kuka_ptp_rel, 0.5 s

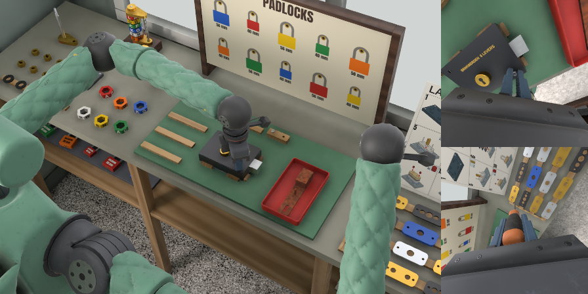R joints -33 85 69 110 90 -100 -108, 570 -698 281, 44 0 -90, -75 -55 -36, 29. L joints 92 0 -84 100 -87 95 -126, 566 -296 63, 0 -1 -100, -72 -69 1, 9. Torso joints 458. Camera -283 -877 1361, 52 39 -76, 54 -84 -6

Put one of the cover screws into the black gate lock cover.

R: GRIP(0.9)
L: PTP_REL {A1 -0.29, A2 -0.11, A3 0.24, A4 -0.21, A5 0.03, A6 0.52, A7 -28.45}
L: GRIP(23.8)
